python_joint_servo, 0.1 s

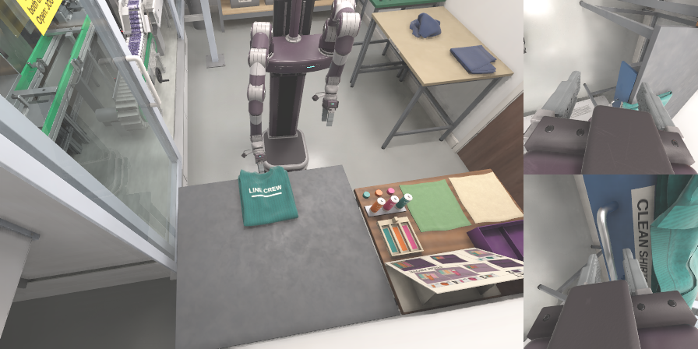R joints 10 104 16 52 -17 -53 -87, 593 -232 50, 87 8 -49, 49 5 87, 36. L joints -7 30 44 117 0 -40 97, 400 145 259, 50 -6 -87, 87 2 50, 85. Torso joints 857. Base. Camera 1354 -271 1302, -52 3 -85, 7 100 -1
right.servo_j([0.181, 1.819, 0.283, 0.905, -0.302, -0.927, -1.525])
right.gripper.move(0.036)
left.servo_j([-0.130, 0.516, 0.761, 2.033, 0.003, -0.695, 1.700])
left.gripper.move(0.085)
torso.move(0.857)
base.move(0.000, 0.000, 0.000)

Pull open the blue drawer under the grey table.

right.servo_j([0.177, 1.847, 0.262, 0.872, -0.303, -0.902, -1.516])
